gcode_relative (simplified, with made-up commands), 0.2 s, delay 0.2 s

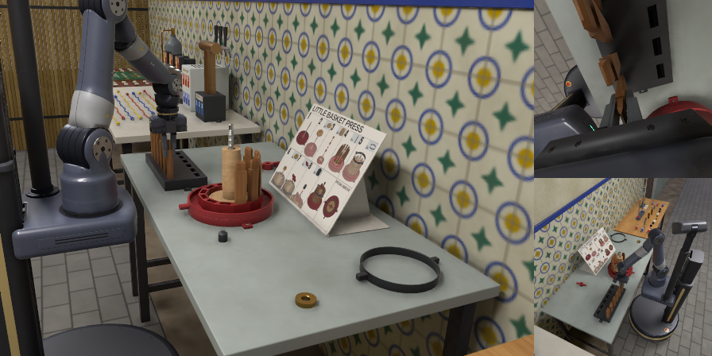R 327 220 118, 0 0 -100, 100 0 0, 14. Base. Camera -16 -1335 587, 38 86 -33, 92 -40 3

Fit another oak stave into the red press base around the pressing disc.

G91 G1 X-0.3 Y-0.1 Z11.6 A0.0 B0.0 C0.0 S7.1
